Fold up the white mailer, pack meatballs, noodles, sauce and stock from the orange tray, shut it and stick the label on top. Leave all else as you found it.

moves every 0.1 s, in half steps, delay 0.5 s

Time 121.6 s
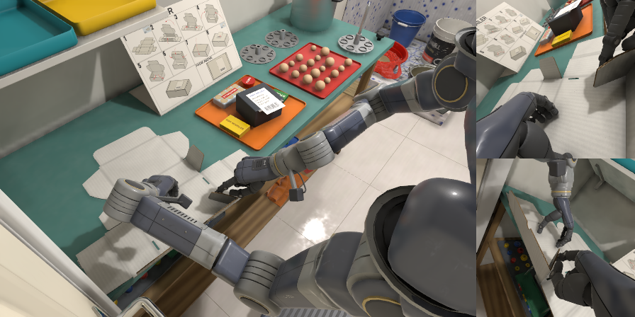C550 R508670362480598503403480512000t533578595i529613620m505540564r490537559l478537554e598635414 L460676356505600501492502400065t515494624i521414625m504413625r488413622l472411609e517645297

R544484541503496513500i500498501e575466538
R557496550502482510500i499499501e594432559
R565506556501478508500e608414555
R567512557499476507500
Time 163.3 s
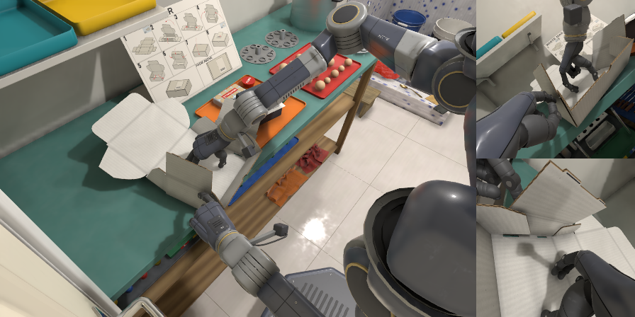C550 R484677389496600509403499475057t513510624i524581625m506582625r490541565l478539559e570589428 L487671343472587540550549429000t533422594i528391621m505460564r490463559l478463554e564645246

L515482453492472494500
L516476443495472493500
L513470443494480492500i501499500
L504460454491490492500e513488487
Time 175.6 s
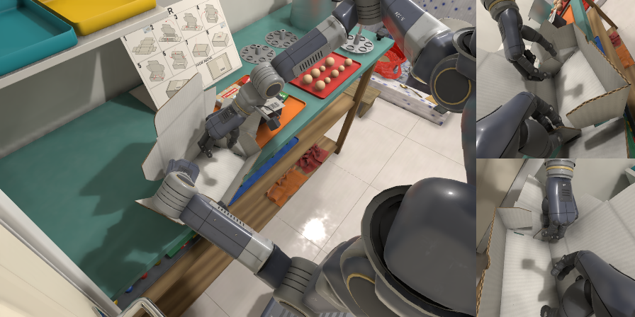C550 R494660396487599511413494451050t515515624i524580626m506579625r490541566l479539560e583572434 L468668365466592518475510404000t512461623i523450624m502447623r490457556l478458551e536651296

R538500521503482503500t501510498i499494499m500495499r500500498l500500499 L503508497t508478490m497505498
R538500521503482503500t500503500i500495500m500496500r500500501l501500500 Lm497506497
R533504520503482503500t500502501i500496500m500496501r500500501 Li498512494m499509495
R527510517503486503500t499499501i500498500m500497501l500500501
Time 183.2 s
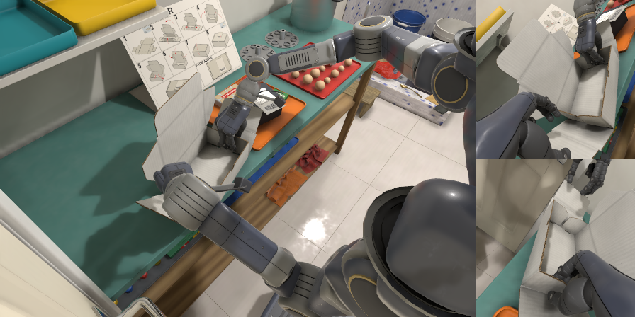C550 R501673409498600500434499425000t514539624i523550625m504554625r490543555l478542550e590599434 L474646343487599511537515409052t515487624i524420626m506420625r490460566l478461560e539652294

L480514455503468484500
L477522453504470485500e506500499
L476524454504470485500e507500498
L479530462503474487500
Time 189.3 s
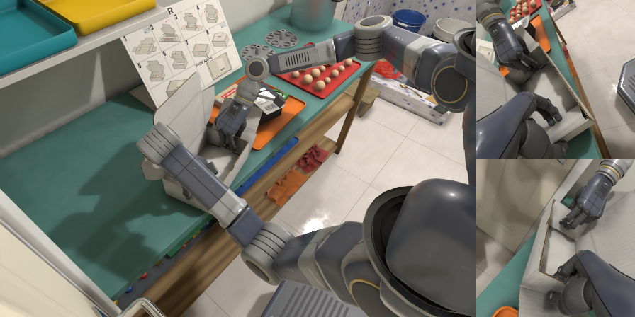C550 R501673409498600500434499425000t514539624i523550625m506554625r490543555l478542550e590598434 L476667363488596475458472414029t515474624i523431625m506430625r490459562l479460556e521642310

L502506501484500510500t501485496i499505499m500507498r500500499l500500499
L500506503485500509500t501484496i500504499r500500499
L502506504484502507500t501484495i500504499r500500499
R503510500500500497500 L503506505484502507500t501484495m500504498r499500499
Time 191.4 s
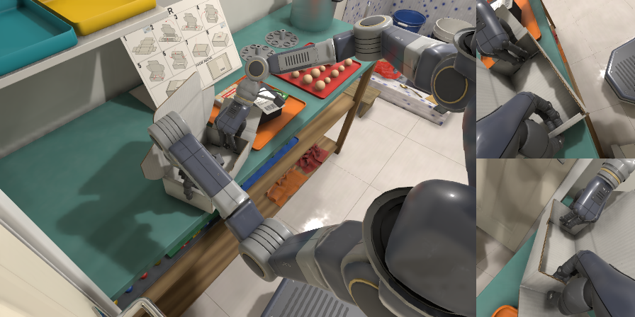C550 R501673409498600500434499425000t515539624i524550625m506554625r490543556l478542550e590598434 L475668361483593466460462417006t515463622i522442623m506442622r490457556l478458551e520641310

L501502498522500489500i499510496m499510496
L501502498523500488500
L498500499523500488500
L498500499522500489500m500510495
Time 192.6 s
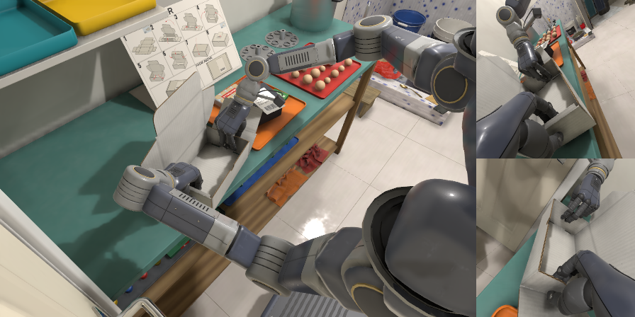C550 R501673409498600500434499425000t515539624i524550625m506554625r490543556l478542550e590598434 L475668360506599513457514411003t514461622i523442624m506442625r490457556l478458551e523645304

hold
Ri498493497m504490494 L503508505488500505500t502483494i499508497m499510495
L505516507475500511500t501488496i500506498m499507496
L505520507478500511500t501492498i500504499m499506497
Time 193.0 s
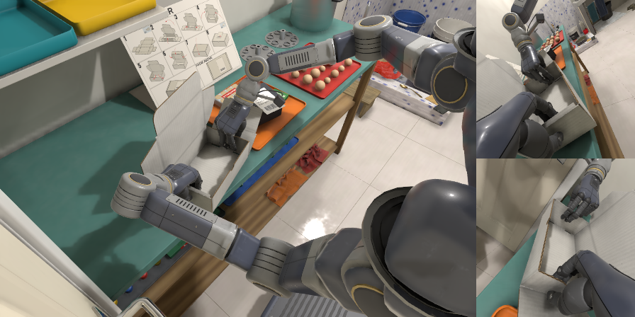C550 R501673409498600500434499425000t515539624i524550625m504554625r490543556l478542550e590598434 L475668360507599515457517411003t514460622i523442624m506442624r490457556l478458551e523645304

Ri497491496m499487492 L503524503486500507500t501493498i500502499m499504498
L502526501t501493498i500500499m500501500
L501528498t502492498
L500530497t502493498i500499501m500500501
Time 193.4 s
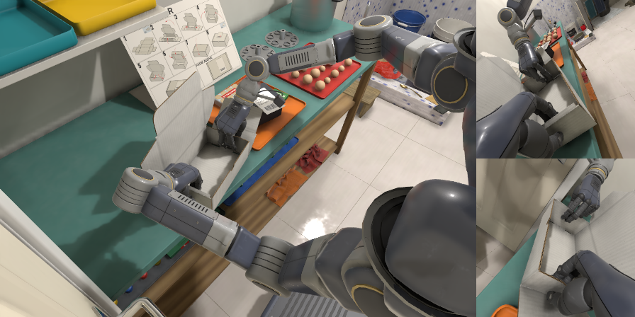C550 R501673409498600501434499425000t515539624i524550625m506554624r490543556l478542550e590598434 L475669360503600506456506410004t514461622i523443624m506443623r490457556l478458551e523645305

L501534496
L501538496t501493498m500499501
L501540496m500499500
L501540493
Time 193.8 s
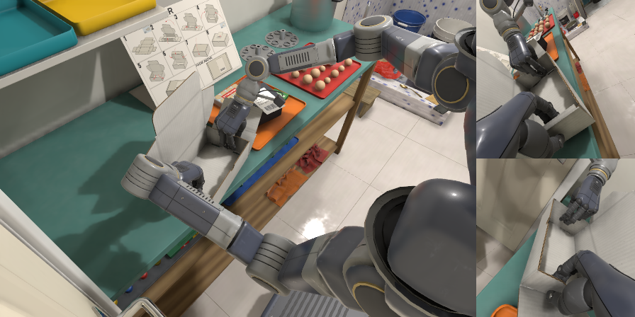C550 R501673409498600501434499425000t516539624i523550625m507554624r490543556l478542550e589598434 L475670361498600501456500410006t514465624i523443623m506443623r490457554l478458551e523645305

L501536493t500492498
L501528493i500499500
L501518493
Rt508523491i498492497m498487493 L501510493
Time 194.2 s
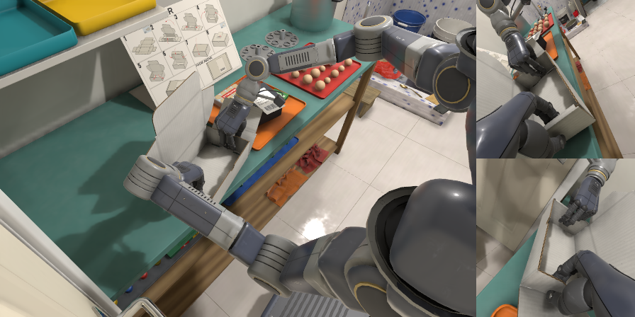C550 R501673409498600500434499425000t516539624i523551625m507554624r490543556l478542550e589599434 L475671361496600501456500410009t515467624i523442624m506443624r490457553l478458551e523645305

L501502493
Lt501492498i500502500m500501500
Rt508523490m501488493 L501504496
hold
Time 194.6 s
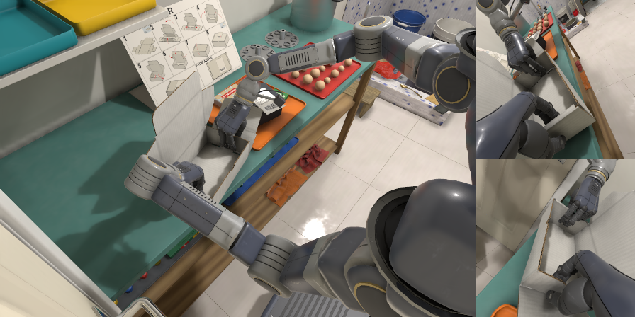C550 R501673409498600500434499425000t516539624i523550625m507554624r490543556l478542550e589599434 L475671361496600501456499410010t515467624i523442624m506442624r490457553l478458551e523645305

Lt501492498m500502500
Rt508525489i497490496m496485491 L501504498t501490497i499502499m500503499
R502506494t509527487i497489495m496484490e493494499 L501500498t502481493i499507497m500507497r500501502l500501501
R501500493m496483490 L501498498t504474489i498510496m500510495l500501500
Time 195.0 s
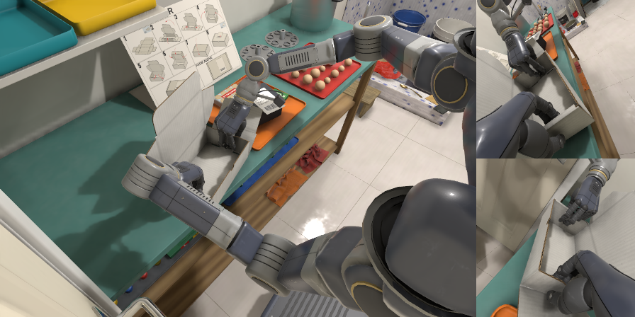C550 R501673409498600500434499425000t515539624i523551625m506554624r490543556l478542550e590598434 L475670361498600500456499410007t515465624i523443624m506443624r490456555l478458551e523645305

R500496490m497484490 Lt504474488
R499492489t509528487m499485492 L500498497t504473488m499510495r499500501l501500499
R497494487t510529486i498491496m500486492 L499498494
R494496485500502500500m498485491 L494500492501502498500
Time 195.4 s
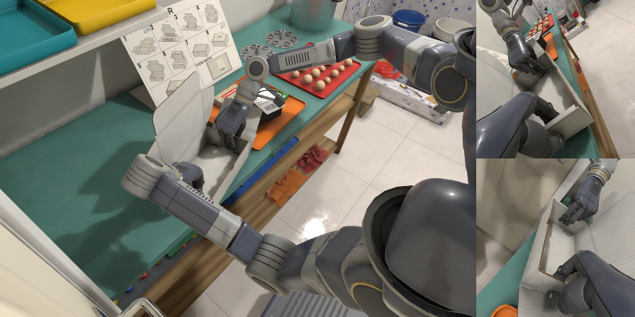C550 R501673409498600501434499425000t515540624i523551625m508554624r490543556l478542550e589598434 L475670361499600500456499410005t514464624i523444624m506444624r490457555l478458552e523645305

R489498478500504500500 L486500486501504498500i499509497l500499500
R484498472500506500500m501486492 L478500479501504498500
R480498465500508500500 L469500475500506500500
R475496458499508502500e472492493 L464500471500508500500
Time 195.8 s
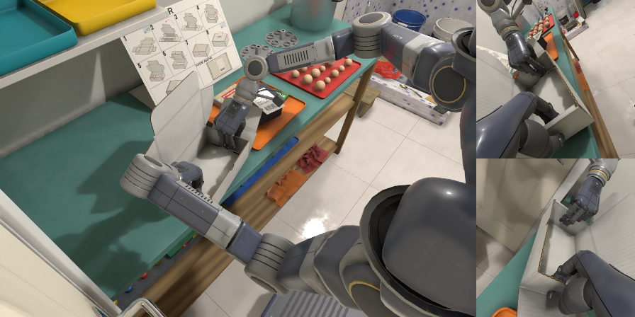C550 R501672408499600500434500425000t515539624i524550625m507554624r490543556l478542550e589597434 L475670360499600500456499410004t515463624i523444624m506444624r490457555l478459551e523645305

R473498454499508502500t503522490i495487495m503495498 L460500467500508500500
R471498453502510501500t502510496i493480492m502509506 L456500462500508500500
R471500453502510501500m501505503 L456500462500508500500t503475489i498511495m499512494
R472498456500508500500t503509496m501500499 L457500464500508500500
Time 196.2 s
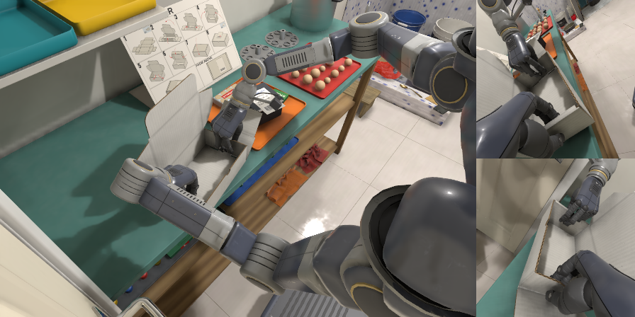C550 R497672403500600500431500427000t520541624i525553626m502550622r490543556l478542550e586596434 L470670356499600500453500412004t515463624i523444624m506444624r489457556l478458551e519643305

R473500457500508500500t503513494i497477491m500496497e459486484 L458500466500508500500
R476500460502508501500t502508496i498479492m500499499e463482485 L461500468500508500500
R481498466502506501500 L468500473500506500500
R484500472502506501500 L477500478500504500500
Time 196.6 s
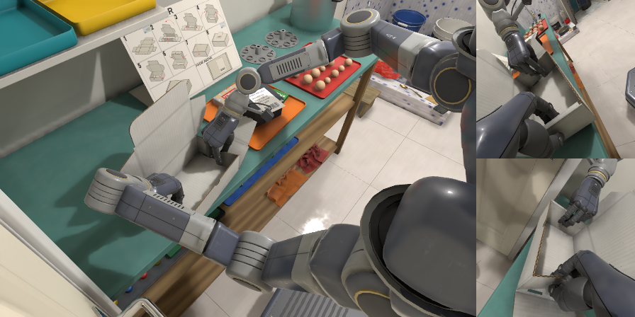C550 R491672393499600500426499432000t518548622i523559628m505546621r490543556l478542550e579594431 L460670349500600500447500415004t515462623i524443625m506443624r489457556l478458551e512640304

R490500481t501511495m500499499 L484500484500502500500
R495498488500502500500t501514494i493480492m500498499 L489500491500502500500
Rt501517493i493479491m500497498 L495506496
Ri496477490 L501514498
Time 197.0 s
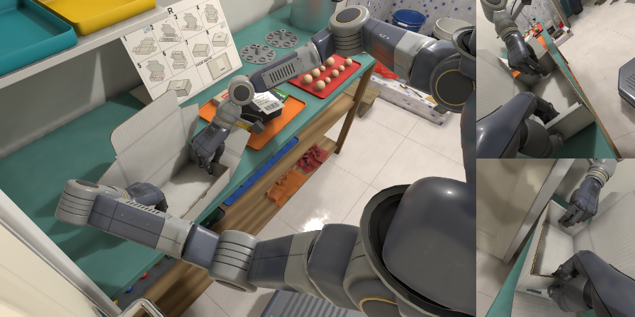C550 R485672384500600499423499437000t519546622i526557627m505544619r490543556l478542550e571591428 L452670342500600500442500419004t515462623i524444624m505443624r489457556l478458551e504635302

Rt500511496i500480492m500501501
R501502498i498481492 L503514500
Rt499514494i496481492m499500500
Rt500517492m500498498
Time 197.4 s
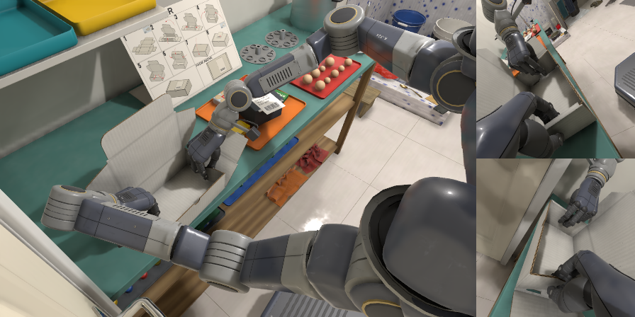C550 R483672381500600500421499438000t518545623i520557627m505542618r490543556l478542550e569590427 L449670340499600500440500420004t515462623i524444624m505443624r489457556l478458551e501633302

Rt500514494i496486495m500501501
R500498500t501505498i501493498m500501501
R500496500t501499500i503499500
R498494499t501497500i502502500m500502500
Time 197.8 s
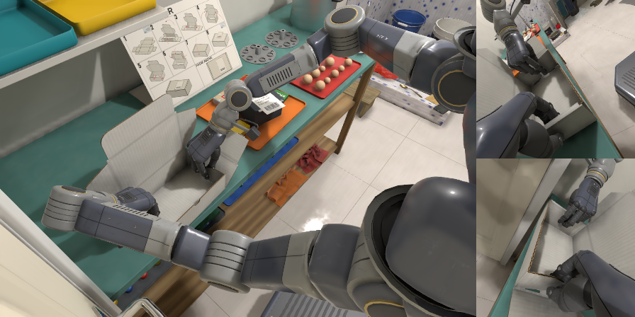C550 R483672381499600500421499439000t518545623i525555627m505542618r490543556l478542550e569591427 L449670340499600501440500420004t515462623i524444624m505444624r489456556l478458551e502633301

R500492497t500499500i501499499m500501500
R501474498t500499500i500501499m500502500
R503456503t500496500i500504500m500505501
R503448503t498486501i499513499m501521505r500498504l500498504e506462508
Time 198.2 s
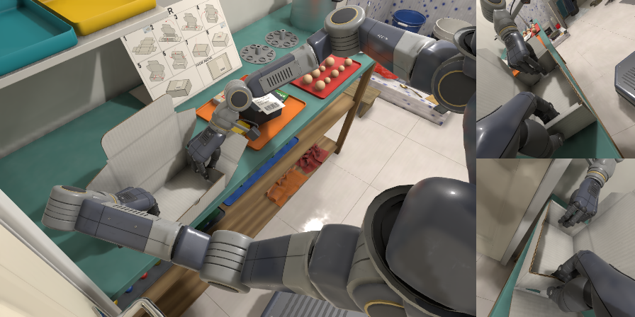C550 R484672382499600500421499438000t518544623i525557627m505542619r490543556l478542550e569590427 L449670340499600501440500420004t515462623i524444624m505444624r489456556l478458551e502633301

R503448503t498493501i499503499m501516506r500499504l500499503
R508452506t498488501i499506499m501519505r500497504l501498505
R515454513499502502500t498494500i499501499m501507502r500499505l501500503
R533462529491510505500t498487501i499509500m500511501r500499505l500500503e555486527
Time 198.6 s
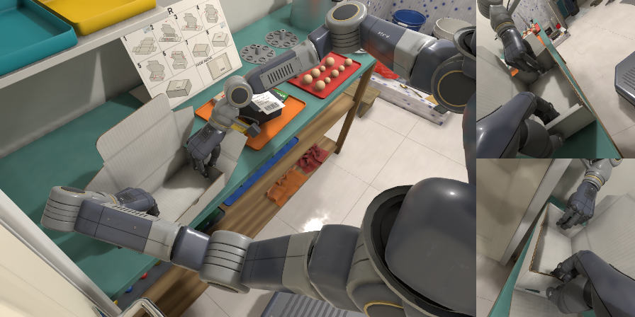C550 R484666382499600500421499438000t519542623i526559627m505545618r490543556l478542550e570587428 L449670339499600501440500420004t515463623i524444624m505444624r489457556l478458551e501633301

R553470549482518509500t499484500i499514500m500513500r500501503l500500503e589504537
R563476559478522511500t500487500m500512500r500500502l500500502e610516536
R567480563478522511500r500500502
R567484563478522511500t500498500l501500501
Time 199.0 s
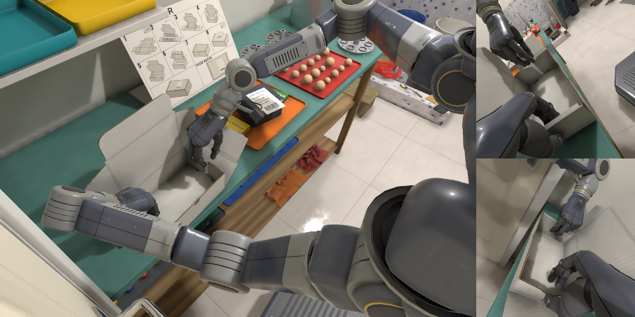C550 R486655383499600499421499439023t516529624i524567626m506567625r490540561l478540556e573580430 L449670340499600501440500420004t515463623i524444624m505444624r489457556l478458551e501633301

R564494563481520510500e615548502
R559512564484516507500e599552490
R553528562485514506500l500499501e581564481
R541540551488512505500e560564477
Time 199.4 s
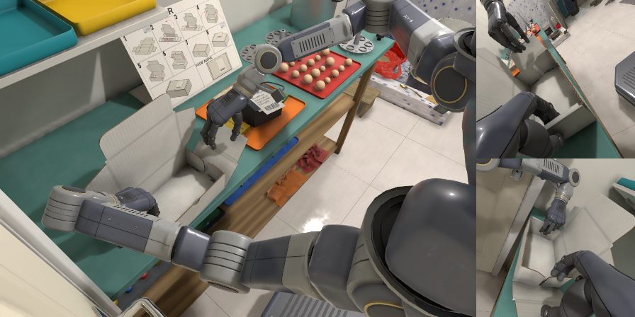C550 R498649396490598485413484453051t515514624i523580626m506580625r490540565l478540558e596582438 L449670340499600500440500420004t515463624i524444624m505444624r489457556l478458551e501634301

R529546537492508504500
R514552517497504500500
R502550501
R498530496
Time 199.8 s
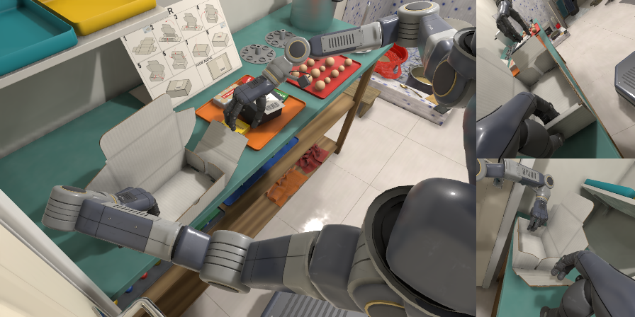C550 R511651410480595474409472469052t515513624i523581626m506580625r490540566l479540559e619595437 L449670340498600500440499420004t515463624i524444624m505444624r489457556l478458551e501633301

R500508497
hold
R498500499
R495498496
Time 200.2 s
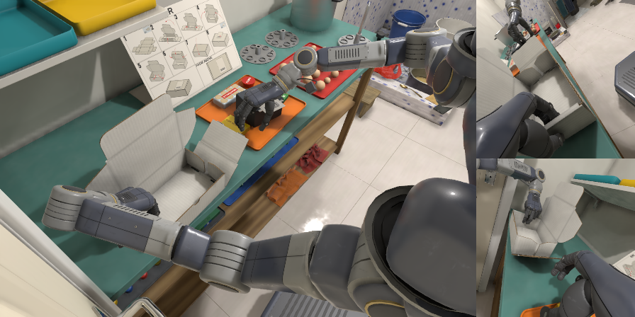C550 R515662415477593471408470473052t515513624i523581626m506580625r490540566l479539560e624606433 L449670340498600500440499420004t515463624i524444624m505444624r489457556l478458551e501634301

R481490482e484490507
R467480465502496501500e469482513
R463472460503492503500e463480514
R465466461502488504500e463484511
R464468462502484507500e462498505 Lt502475489i498510496
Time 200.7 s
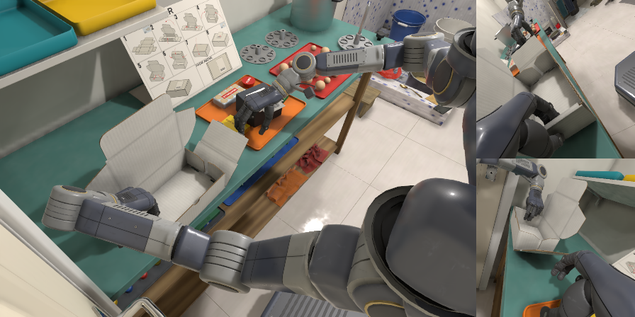C550 R515663414478593472408470473052t515513624i523581626m506580625r490540566l479539560e624606432 L449670340498600500440499420004t515463624i524444624m505444624r489457556l478458551e501634302

R464474462500482510500e462512499
R461480460498480512500
R459486459500478513500
R457492457500476516500
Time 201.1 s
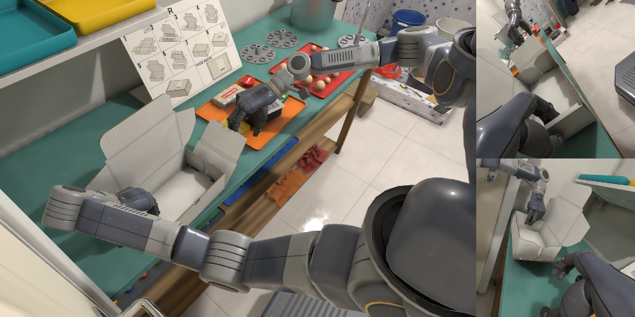C550 R509658408478593472410469469052t515513624i523581626m506580625r490540566l479539560e616602435 L449670340499600500440499420004t515463624i524444624m505444624r489457556l478458551e501633301

R457494457500476516500e446528487
R459498459501476514500
R461502463501476514500
R464508465501480511500
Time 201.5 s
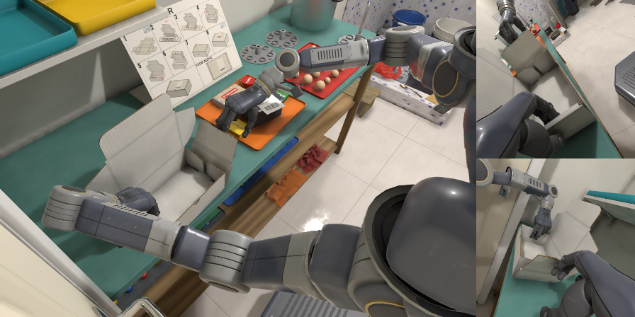C550 R500653399475591468418463456052t515513624i523581626m506580625r490540566l479539560e607606434 L449670340499600500440499420004t515463624i524444624m505444624r489457556l478458551e501633301

R470512467501484511500 Lm500512493
R473518470502486510500
R474524471502488507500i501504500e461510484
R476526475502492504500i501505500
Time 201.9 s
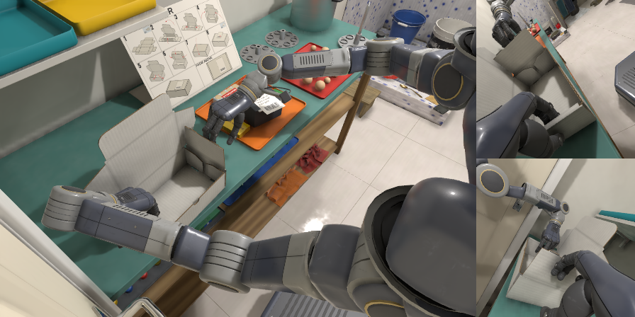C550 R491652390471589463433454442052t515513624i523581626m506580625r490540566l479539560e596612430 L449670340499600500440500420004t515463623i524444624m505444624r489457556l478458551e501633301

R482526480503496503500
R490518487
Ri500499500m500502501
hold
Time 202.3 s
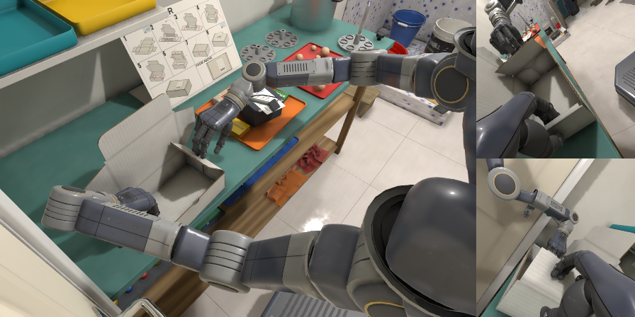C550 R484655383469586460445450434050t515513624i523577625m506580625r490540566l479539560e587616426 L449670340499600500440500420004t515463624i524444624m505444623r489457556l478458551e501633301

Rm500502501
R498502499t500499500i500501500m500503501
R498512499500500500500i500501500
R498522499t500501500i500499500m500501500
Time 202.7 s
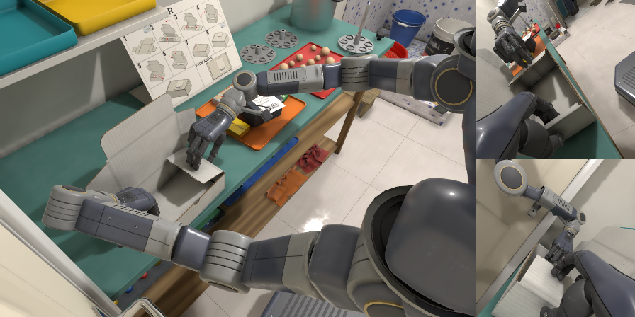C550 R481659380469586460448449432052t515513624i524582625m506579625r490540566l479539560e584617424 L449670340498600500440499420004t515463624i524444624m505444623r489456556l478458551e501634302

R495520496510500490500t500506499i500497500m500496499r500500499l500500499
R495514493524500481500t501512499i499494500m500493499r500500497l501500497
R495510493528500479500t501515498i499493499m500491498e465438518
R497508495528500479500t500507500i500497500m500496500r500500497l501500497
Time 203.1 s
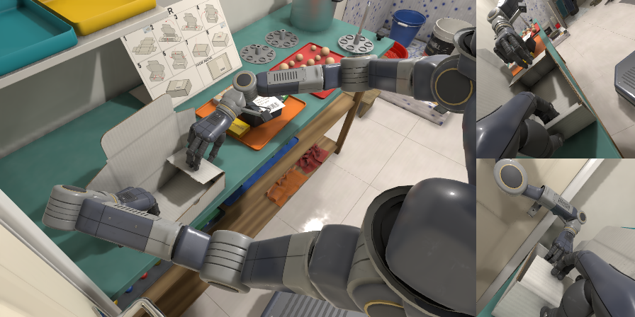C550 R481660380468586460448449432054t515513624i524581625m506581626r490540566l479539560e584618424 L449670340498600500440499420004t515463624i524444624m505444623r489456556l478458551e501634302

R496506492526500478500t500503500i500501500m500499500r500501498l500501499
R496506492528500476500
R498506493529500477500t500506499i500497500m500496500
R498508496528500479500
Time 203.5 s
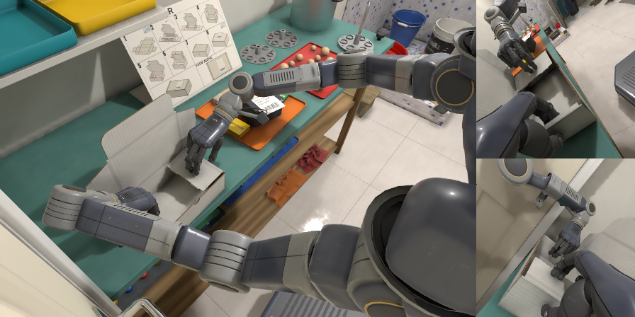C550 R481664380478594473443465426043t515518624i523576625m507578625r490540564l479539557e579611426 L449670340498600500440499420004t515463624i524444624m505444623r489456556l478458551e502633302

R498508496528500479500e447446477
R498508496528500479500e444448470
R500506497525500479500
R500506497524500481500
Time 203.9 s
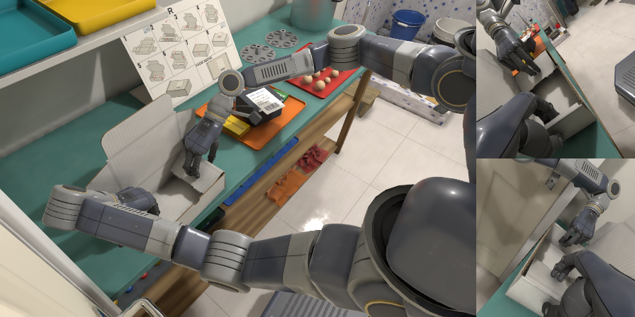C550 R481665380495600494439492421040t515520624i523576625m507576624r490541562l479540556e569597425 L449670340498600500440499420004t515463624i524444624m505444623r489456556l478458551e502633302

R498506499521500484500
R500504500517500486500
R500504500516500487500
R500506500515500489500
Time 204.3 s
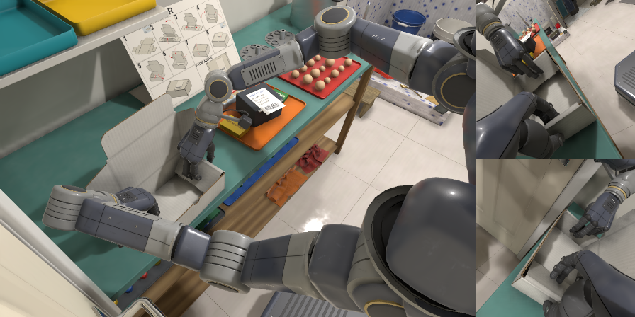C550 R481666380510598514440517422035t515523624i523573625m507573624r490541562l479540556e558587419 L449670340498600500440499420004t515463624i524444624m505444623r489456556l478458551e502633302

R500506500515500489500
R502506501516500487500t500501500
R503506500516500487500e471494463
R503506500516500487500
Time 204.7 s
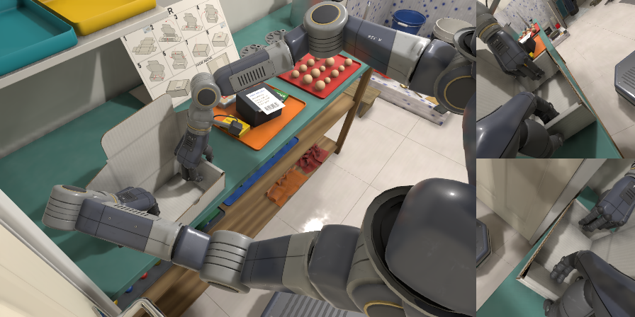C550 R482667381521594528443535426033t515524623i523573625m507573624r490541562l479540556e551583412 L449670340498600500440499420004t515463624i524444624m505444623r489456556l478458551e502633302

R500504500515500489500
R500504500515500489500
R502504501511500493500
R503504503
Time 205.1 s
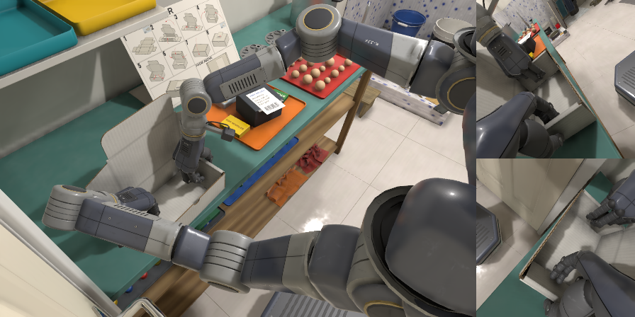C550 R482668381529587539447549431032t515525623i523573625m507573624r490541562l479540556e546582405 L449670340498600500440499420004t515463624i524444624m505444623r489456556l478458551e502634302

hold
hold
hold
R505504504500500500500
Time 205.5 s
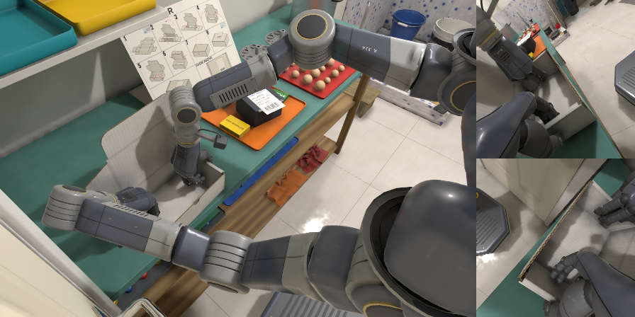C550 R482668381535581547450558436035t515523624i523573625m507573624r490541562l479540556e542582399 L449670340498600500440499420004t515463623i524444624m505444623r489456556l478458551e501634302

R505502504493500505500
R505502507487502510500
R505500507483502512500
R505500507481500513500
R505500504482500516500e531502541
R505498504482500516500
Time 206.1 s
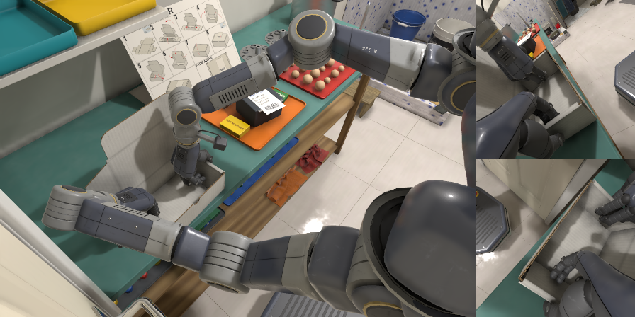C550 R482668381534582546450557435035t515523624i523573625m507573624r490541562l479540556e543582401 L449670340498600500440499420004t515463623i524444624m505444623r489456556l478458551e501634302

R505498504480500515500
R503498503480500515500
R503498503482500516500t500503500i500496500m500496500
R503498505483500514500
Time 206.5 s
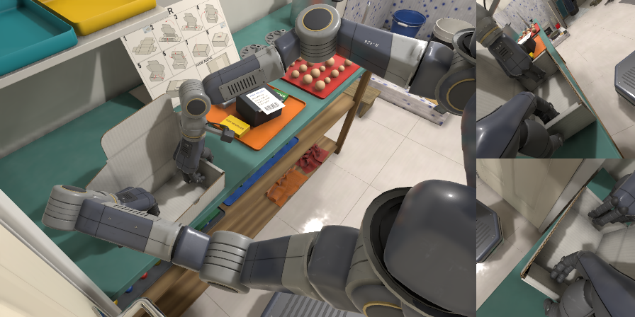C550 R482668382526590535445543429033t515525623i523573625m507573625r490541562l479540556e549582410 L449670340498600500440499420004t515463624i524444624m505444623r489456556l478458551e501634302

R503498505481500513500t500503500
R503498505480500515500t500503499i500496499m500495499
R503498505482500516500i500496499e536526522
R503498503488500511500t500502500
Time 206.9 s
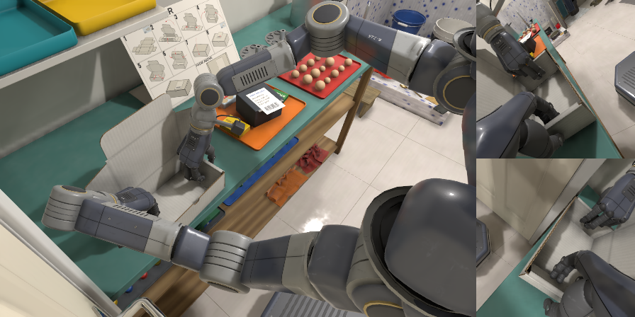C550 R483668382515597521441526424033t515525623i523573625m507574625r490541562l479540556e557586418 L449670340498600500440499420004t515463623i524444624m505444623r489456556l478458551e502634302

R502500501495500503500
Ri500497500m499497499
Rt500501500m499496499
Rt500501500i499497500 L500500500500500500500
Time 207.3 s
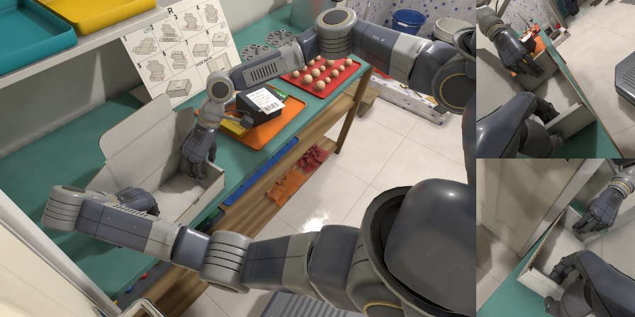C550 R483668382505600507439508421026t515530623i524570625m507570625r490541562l479540556e565592424 L449670340499600501440500420004t515463623i524444624m505444623r489456556l478458551e501634301

Rt500502500i499497500
Ri500496500m500496500 Li497512495m500512494
Ri500496499
Rt500504499i500495499m500495499
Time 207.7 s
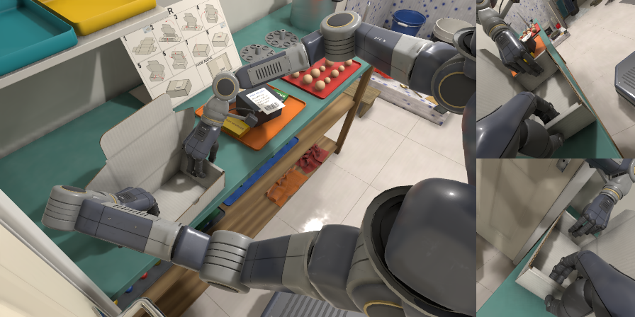C550 R483668382502600503439503421024t515531623i524569625m506569625r490541562l479540556e566593424 L449670340499600500440500420004t515463623i524444624m505444623r489456556l478458551e502634302

Rt500506499i499495499m500494499
R504498501493500505500t501507498m500494498r500500499l500500499 L504506498t502474488m499513493
R509498502484498513500t501507498i499495499m500494498 L505512497500498497500
R509498502479498516500t501508498i500494499m500494498 L507514495499498494500t503473488m500514493
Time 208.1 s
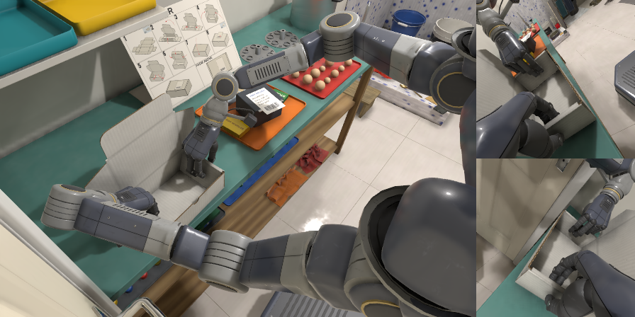C550 R483668382502600503439503421021t515532623i524568626m506568625r490541562l479540556e566593425 L449670340498600500440499420004t514462623i523444624m506444624r489457556l478458551e501634302

R506500505479500516500t501508498m500493498r500500499
R503500503485502511500t501509497i499492498m500492497l500500499 L504514495
R502500501t501510497i499491497m500491496r500501499
Rt502511497i499490497m499490496r500501499 Lm498512494
